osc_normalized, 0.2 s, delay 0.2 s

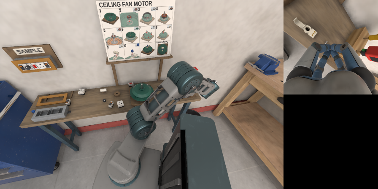R -213 -568 82, 25 -55 -79, -90 -44 2, 4, tips 0 -11 158, 12 0 159, 0 12 158, -12 0 159. Base. Head -78 48. Camera -44 86 706, 14 -66 -74, -98 -21 0

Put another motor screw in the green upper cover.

[-0.003, 0.004, -0.004, -0.006, -0.014, -0.024, 1.00, 0.000, 0.000, 0.000, 0.000, 0.000, 0.000, 0.000, 0.000, 0.000, 0.000, 0.000, 0.000, 0.000, 0.000, 0.000, 0.000, 0.000]
